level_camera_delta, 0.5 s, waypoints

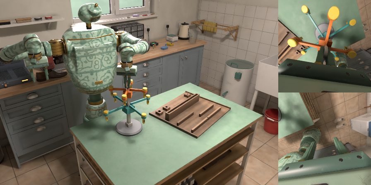R -565 536 1198, -1 100 1, -88 0 -48, 60. L -74 595 1219, 0 100 0, -99 0 14, 8. Base. Camera 904, 0 47 88, 100 1 0

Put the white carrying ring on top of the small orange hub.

R500500501499500499500 L500495501500499501520 B500500500
